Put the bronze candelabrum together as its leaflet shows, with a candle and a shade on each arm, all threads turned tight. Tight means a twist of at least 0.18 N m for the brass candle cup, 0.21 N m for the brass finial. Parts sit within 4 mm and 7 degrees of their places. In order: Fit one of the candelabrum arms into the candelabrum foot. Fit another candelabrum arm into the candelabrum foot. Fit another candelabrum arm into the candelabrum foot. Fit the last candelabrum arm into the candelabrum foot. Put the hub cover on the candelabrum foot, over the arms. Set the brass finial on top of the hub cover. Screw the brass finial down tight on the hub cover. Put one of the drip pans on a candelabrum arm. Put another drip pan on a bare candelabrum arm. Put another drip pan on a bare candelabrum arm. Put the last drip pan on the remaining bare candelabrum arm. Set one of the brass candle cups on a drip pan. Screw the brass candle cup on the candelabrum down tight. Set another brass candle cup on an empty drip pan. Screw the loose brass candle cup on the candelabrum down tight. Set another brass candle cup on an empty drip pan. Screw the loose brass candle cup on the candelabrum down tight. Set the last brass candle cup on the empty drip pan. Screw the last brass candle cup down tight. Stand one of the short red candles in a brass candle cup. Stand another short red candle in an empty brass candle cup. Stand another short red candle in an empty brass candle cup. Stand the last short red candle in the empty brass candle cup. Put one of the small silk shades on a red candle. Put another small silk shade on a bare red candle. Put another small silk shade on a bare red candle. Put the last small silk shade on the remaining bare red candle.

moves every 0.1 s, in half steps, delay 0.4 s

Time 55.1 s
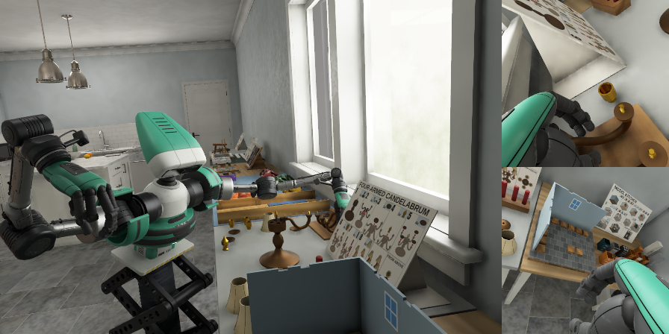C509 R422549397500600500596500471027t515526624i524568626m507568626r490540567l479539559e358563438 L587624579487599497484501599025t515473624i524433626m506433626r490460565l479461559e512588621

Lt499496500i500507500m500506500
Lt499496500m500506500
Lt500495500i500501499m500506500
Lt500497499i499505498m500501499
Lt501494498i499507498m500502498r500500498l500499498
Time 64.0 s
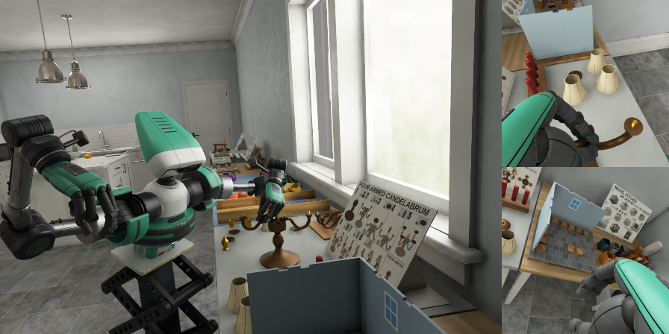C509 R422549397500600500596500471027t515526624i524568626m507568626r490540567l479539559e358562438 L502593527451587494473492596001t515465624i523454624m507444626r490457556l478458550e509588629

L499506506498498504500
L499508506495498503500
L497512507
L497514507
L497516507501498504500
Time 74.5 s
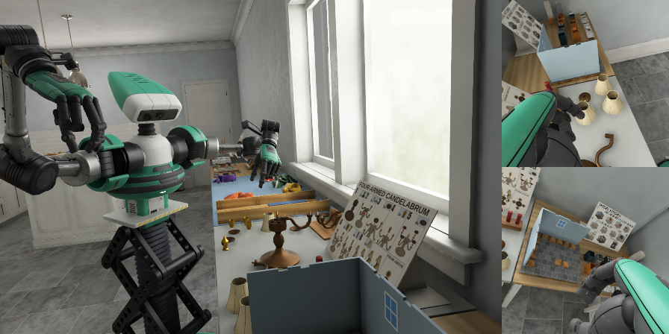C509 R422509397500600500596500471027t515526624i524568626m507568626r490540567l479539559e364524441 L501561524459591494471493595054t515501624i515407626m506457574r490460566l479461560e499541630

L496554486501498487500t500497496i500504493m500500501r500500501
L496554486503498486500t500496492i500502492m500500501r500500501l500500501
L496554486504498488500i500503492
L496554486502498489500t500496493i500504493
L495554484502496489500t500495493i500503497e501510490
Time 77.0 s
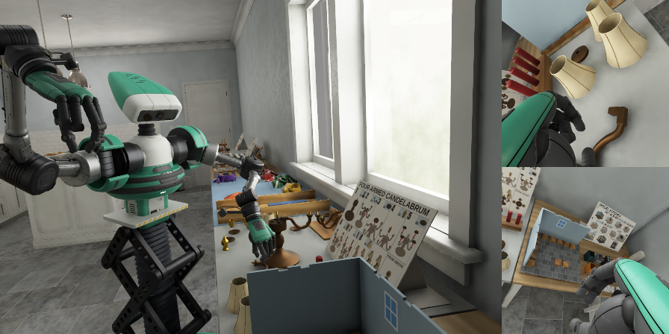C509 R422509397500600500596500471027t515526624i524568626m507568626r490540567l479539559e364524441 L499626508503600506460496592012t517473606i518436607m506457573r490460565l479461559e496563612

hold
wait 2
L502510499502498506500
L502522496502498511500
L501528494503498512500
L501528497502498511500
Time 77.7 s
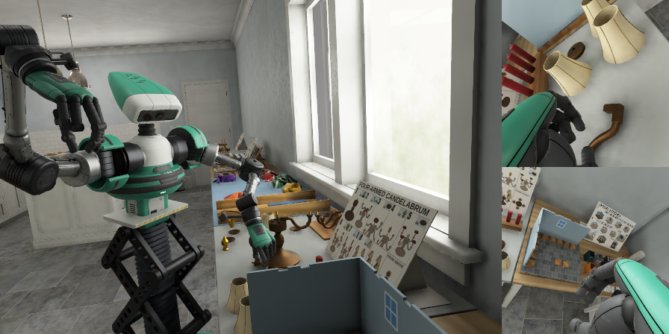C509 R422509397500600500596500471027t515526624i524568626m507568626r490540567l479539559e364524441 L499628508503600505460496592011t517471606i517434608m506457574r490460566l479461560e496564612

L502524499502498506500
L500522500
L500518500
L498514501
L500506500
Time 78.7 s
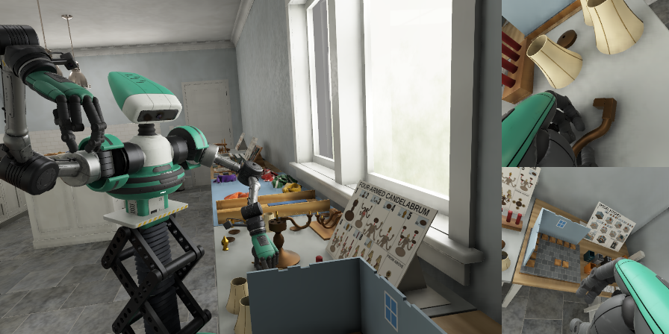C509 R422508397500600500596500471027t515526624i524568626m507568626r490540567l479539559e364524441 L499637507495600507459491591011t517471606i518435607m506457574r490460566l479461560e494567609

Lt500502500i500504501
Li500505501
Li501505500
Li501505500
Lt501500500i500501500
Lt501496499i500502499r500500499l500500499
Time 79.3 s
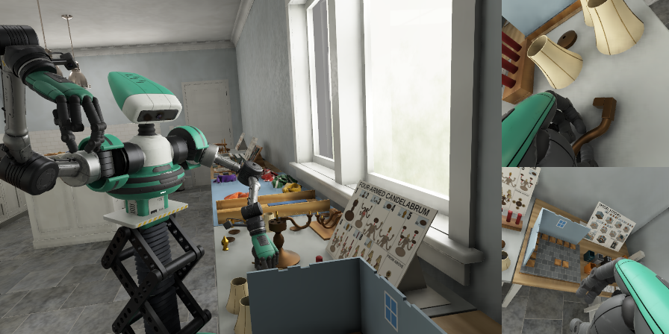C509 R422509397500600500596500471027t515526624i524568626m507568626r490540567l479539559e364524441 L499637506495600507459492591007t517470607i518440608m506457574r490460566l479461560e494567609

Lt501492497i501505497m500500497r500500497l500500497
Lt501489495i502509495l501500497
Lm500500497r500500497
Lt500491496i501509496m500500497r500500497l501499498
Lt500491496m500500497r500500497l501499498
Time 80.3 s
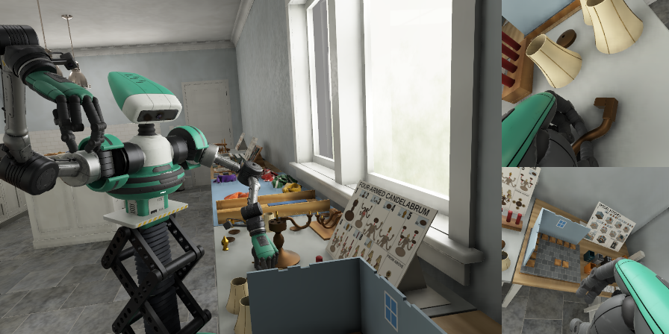C509 R422508397500600500596500471027t515526624i524568626m507568626r490540567l479539559e364524441 L499637507494600507459491591000t518466606i519445607m506457568r490460560l479460555e494567609

L501480502
L500470500i502510494m500499499r499499499l500499499
L498468501
L500468500
L499468498m500499499r500498499
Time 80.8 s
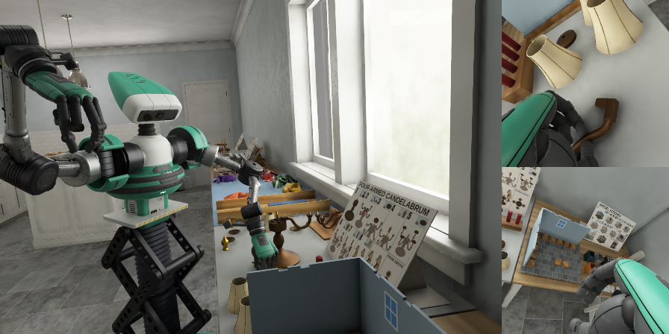C509 R422509397500600500596500471027t515526624i524568626m507568626r490540567l479539559e364524441 L499635507495600508459491591000t518466606i519445608m506457564r491459557l479459552e495565609

L499468498
L500470500
L500470500
L500470500
L500468500502498503500
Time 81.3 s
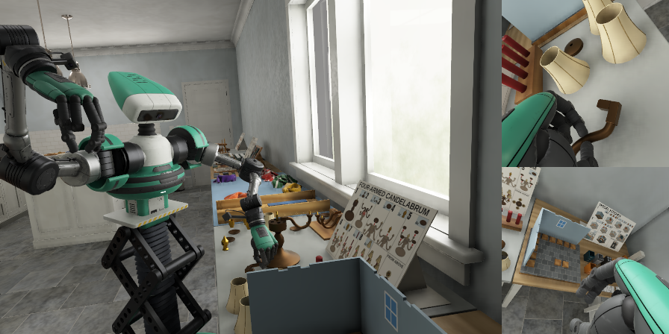C509 R422509397500600500596500471027t515526624i524568626m507568626r490540567l479539559e364524441 L499628507495600507459491591001t518466606i519445608m506455563r490457556l478458551e496563610

L502466499503496508500
L503456498504494517500
L504442499506492524500
L506424498508488533500e512468490
L506412498507486536500e513466487
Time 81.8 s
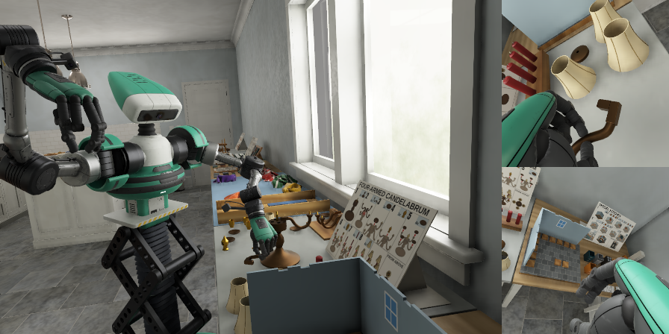C509 R422509397500600500596500471027t515526624i524568626m507568626r490540567l479539559e364524441 L499620507492599508458489590001t518466606i519445608m506455562r490457556l478458551e497560610

L507406500507486536500e511468488
L507410503508486538500e508474487
L507416507506486539500e506478491
L510424515504486538500
L513434527503486537500
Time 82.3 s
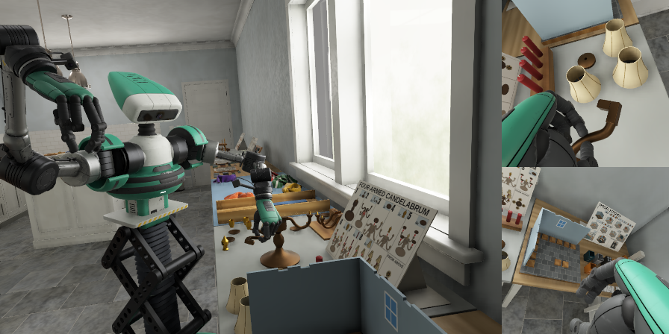C509 R422509397500600500596500471027t515526624i524568626m507568626r490540567l479539559e364524441 L499601507464593511454472585001t518466606i519445608m506455562r490457556l478458551e500553608

L518444538503486537500
L521458553504486538500
L524468566502486539500
L527480578501486538500
L528488587498486537500
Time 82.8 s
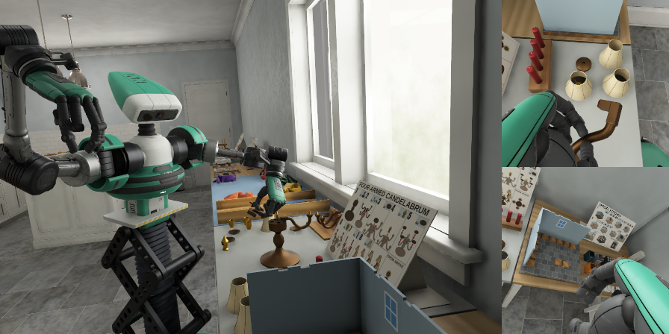C509 R422509397500600500596500471027t515526624i524568626m507568626r490540567l479539559e364524441 L501581512434575507457455578001t518466606i519445608m506455562r490457556l478458551e501549609

L527496588498486537500
L526500579498488537500e484504559
L522506569498488537500
L520514559496488538500
L516534554495488537500
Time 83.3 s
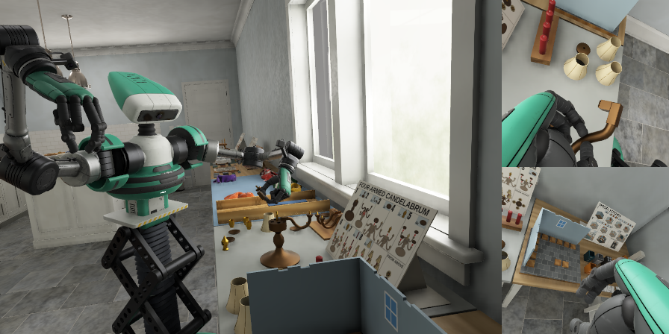C509 R422509397500600500596500471027t515526624i524568626m507568626r490540567l479539559e364524441 L506576532413549496464442573001t517466606i519445608m506455562r490457556l478458551e498551625

L515554548495488532500
L508566531494488530500t501492496i502511492
L503566512495488529500
L498560501496492519500
L499550498498498508500
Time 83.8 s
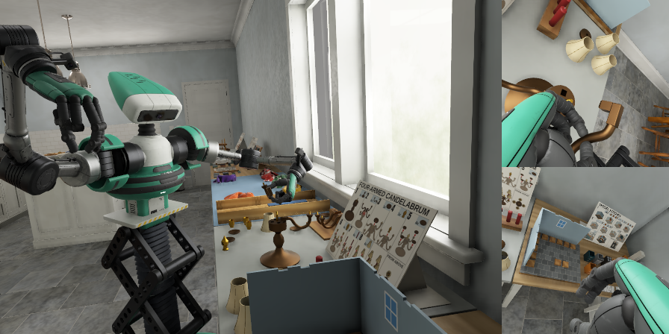C509 R422509397500600500596500471027t515526624i524568626m507568626r490540567l479539559e364524441 L511581547403518485476435573001t517465606i519445608m506455562r490457556l478458551e494555634

L499540498
L498530501t503493497i499510493
R500500500 L496520498
hold
hold
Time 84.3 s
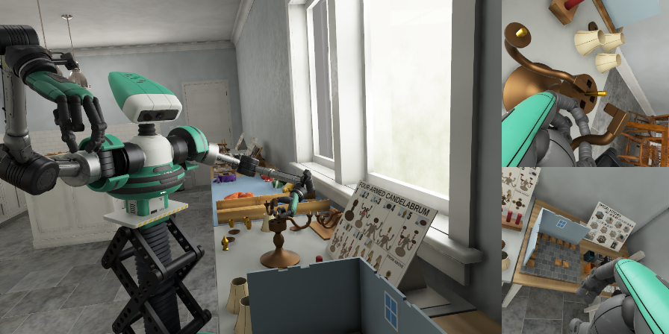C509 R422508397500600500596500471027t515526624i524568626m507568626r490540567l479539559e364524441 L512595548402503479482435574000t516465606i522446607m506455562r490457556l478458551e492562632

hold
hold
hold
L498498501504498502500
L498498501509498503500
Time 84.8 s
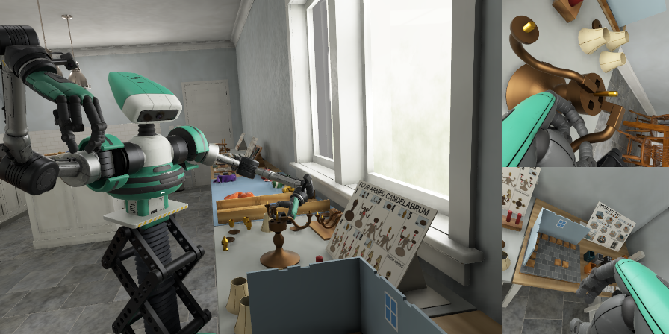C509 R422509397500600500596500471027t515526624i524568626m507568626r490540567l479539559e364524441 L511598548402503479482435574001t517465606i519445608m506455562r490457556l478458551e492563631

L499500503511500505500
L501500502509500503500
L500500500511500505500
L500500500511500505500
L498500501511500505500t503493497
L498500501509500503500
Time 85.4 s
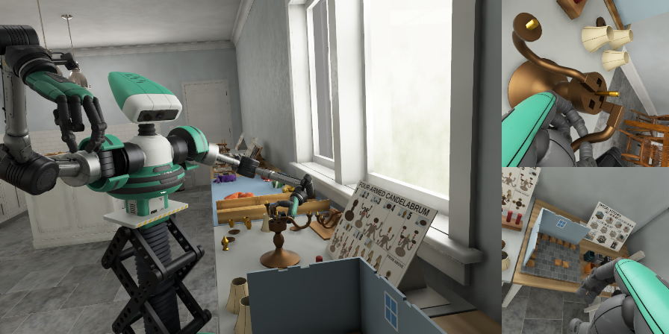C509 R422509397500600500596500471027t515526624i524568626m507568626r490540567l479539559e364524441 L511598548402502479484430570001t517465606i519445608m506455562r490457556l478458551e492563631

L498500501508500504500
L500502500509500506500e504492495
L500506500
L500506500504500502500
L498506501
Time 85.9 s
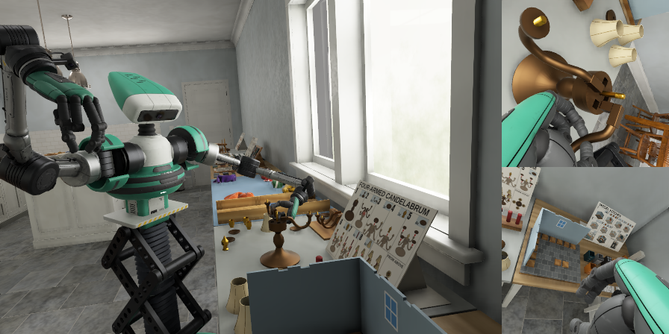C509 R422509397500600500596500471027t515526624i524568626m507568626r490540567l479539559e364524441 L511598548402500479486424563001t518466606i519445607m506455562r490457556l478458551e493562630

hold
hold
hold
L500500500496498501500
L500500500489496502500
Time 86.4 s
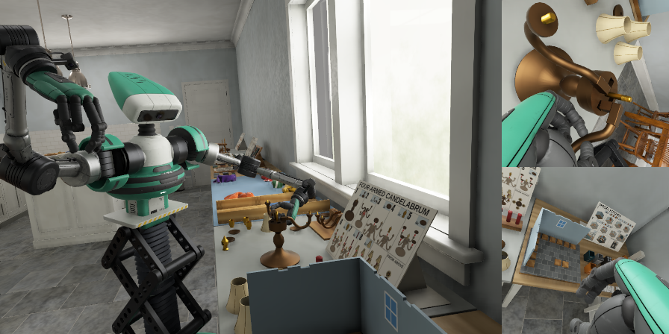C509 R422509397500600500596500471027t515526624i524568626m507568626r490540567l479539559e364524441 L511599548402497479489421560001t518466606i519445607m506455562r490457556l478458551e493562629

L500500500488494503500
L500498500488494503500
L500500500492496503500
L500500500494498502500
hold
hold
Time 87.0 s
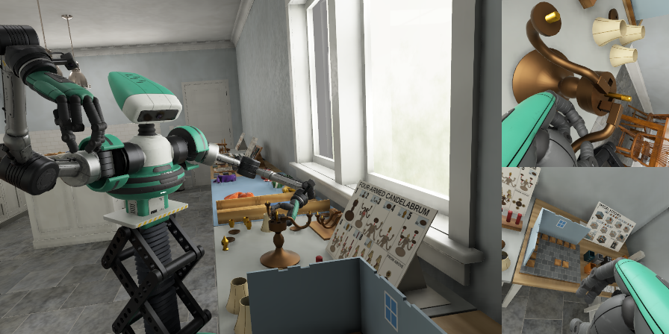C509 R422509397500600500596500471027t515526624i524568626m507568626r490540567l479539559e364524441 L511599548403494476488425565001t518466606i519445607m506455562r490457556l478458551e492563630

L499500498
L497502499
L498504501
L498506501i502511492
L500506500
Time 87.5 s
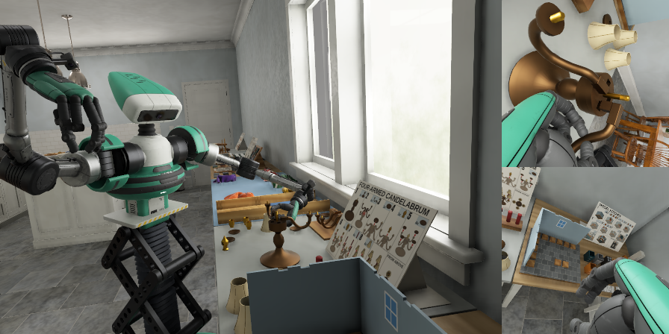C509 R422509397500600500596500471027t515526624i524568626m507568626r490540567l479539559e364524441 L511599548403492475488427568001t518466606i519445607m506455562r490457556l478458551e492564630

L500504500
L500504500
L500504500
hold
hold
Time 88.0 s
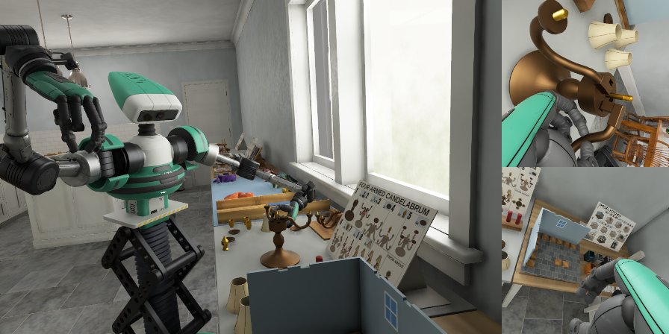C509 R422509397500600500596500471027t515526624i524568626m507568626r490540567l479539559e364524441 L511601548403492475488427568001t518466606i521445607m506455562r490457556l478458551e492565629

hold
L498494501
L498488501t503493497i500511491
L500484500
L500484500
L500486500
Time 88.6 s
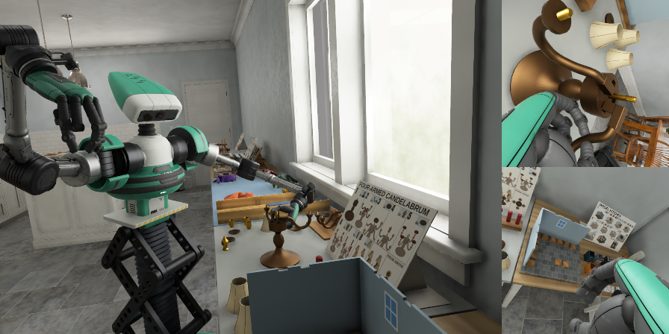C509 R422509397500600500596500471027t515526624i524568626m507568626r490540567l479539559e364524441 L511602548403492475488427568001t518466606i521445607m506455562r490457556l478458551e491565629

L500488500
hold
hold
hold
L498500501499502503500
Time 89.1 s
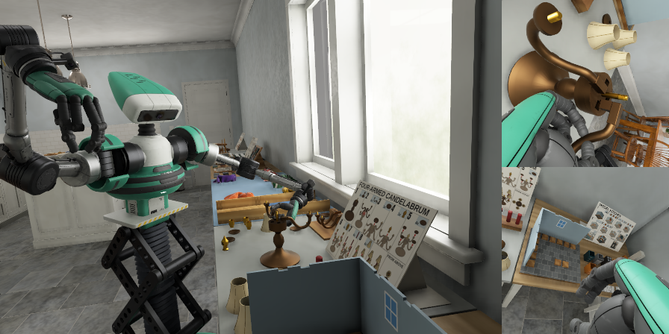C509 R422509397500600500596500471027t515526624i524568626m507568626r490540567l479539559e364524441 L511598548403493475488427568001t519466606i520445607m506455562r490457556l478458551e492564630

L499502503499506506500
L501502502499506506500
L501502502499506506500
L501502502498506504500
L501502502
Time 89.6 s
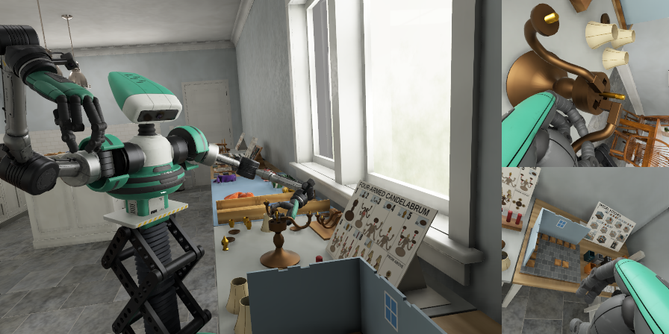C509 R422508397500600500596500471027t515526624i524568626m507568626r490540567l479539559e364524441 L511598548403491477491427568001t519466606i520445607m506455562r490457556l478458551e492564629

hold
hold
hold
L501502502
L503504501
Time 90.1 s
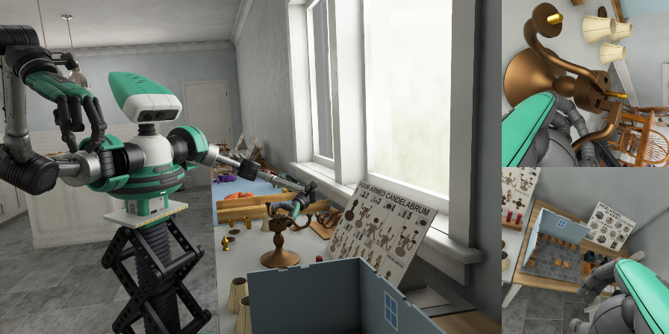C509 R422509397500600500596500471027t515526624i524568626m507568626r490540567l479539559e364524441 L511599549403488480495428569001t519466606i520445607m506455562r490457556l478458551e492565626

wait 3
L500502500
L500504500
L500504500
L500504500501500502500
L500506500
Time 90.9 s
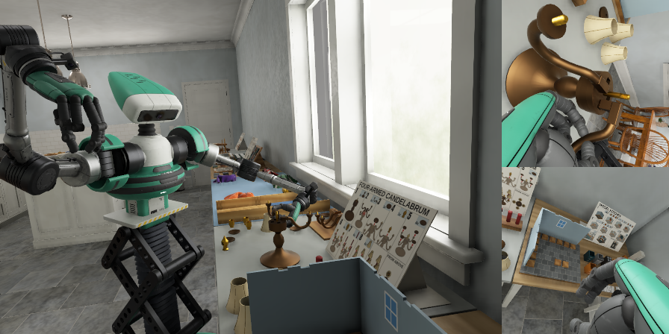C509 R422509397500600500596500471027t515526624i524568626m507568626r490540567l479539559e364524441 L512599549403488480495428569001t519466606i520445607m506455562r490457556l478458551e492565625

hold
L498502501
hold
hold
hold
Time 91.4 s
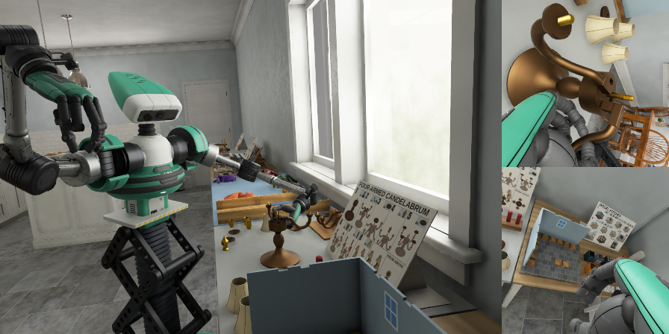C509 R422509397500600500596500471027t515526624i524568626m507568626r490540567l479539559e364524441 L512601549403487480496428569001t519466606i520445607m506455562r490457556l478458551e492566624

L500500500
hold
hold
L500494500
L500488500
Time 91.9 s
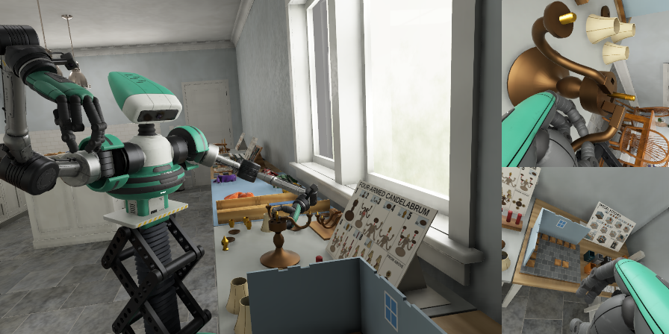C509 R422509397500600500596500471027t515526624i524568626m507568626r490540567l479539559e364524441 L512601549403487480496428569001t519466607i520445607m506455562r490457556l478458551e492566624

L500484500
L500484500
L500486500
L500488500
hold
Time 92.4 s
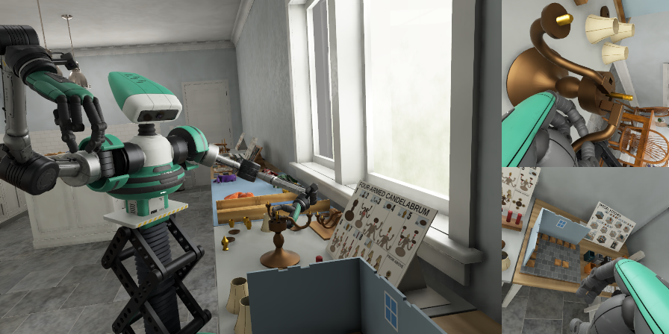C509 R422509397500600500596500471027t515526624i524568626m507568626r490540567l479539559e364524441 L512599549403487480496428569001t519466606i520445607m506455562r490457556l478458551e492565625

hold
L498498501
Lt501492497i502510493
hold
hold
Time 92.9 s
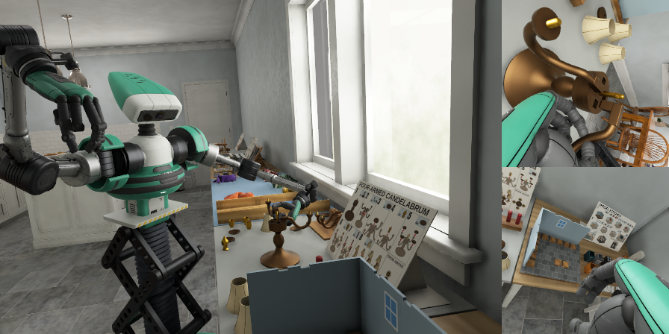C509 R422509397500600500596500471027t515526624i524568626m507568626r490540567l479539559e364524441 L512597549403487480496428569001t519466606i520445607m506455562r490457556l478458551e493565625

L500502500499500503500
L500506500502500506500
L500506500502500506500
L500506500501498504500
hold
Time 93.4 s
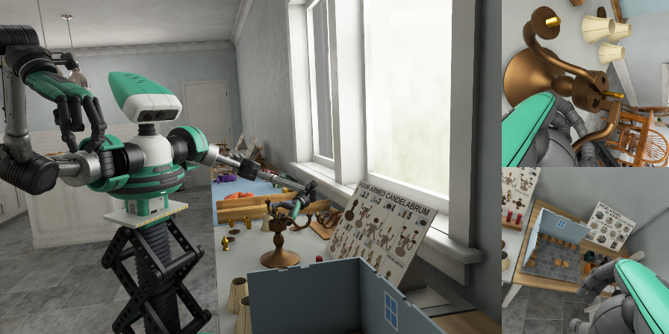C509 R422509397500600500596500471027t515526624i524568626m507568626r490540567l479539559e364524441 L512597549403486480496428569001t519466607i519445607m506455562r490457556l478458551e493565625

L500500500500500500500
L500498500
hold
hold
L500500500496498501500
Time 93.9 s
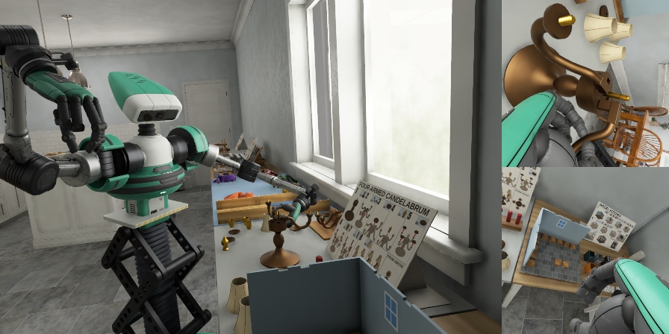C509 R422509397500600500596500471027t515526624i524568626m507568626r490540567l479539559e364524441 L512599549404483480498427569001t519466607i519445607m506455562r490457556l478458551e492566624

L498500501491498501500
L498500501489498502500
hold
L499498498496498501500
L499498498
L500498500500500500500
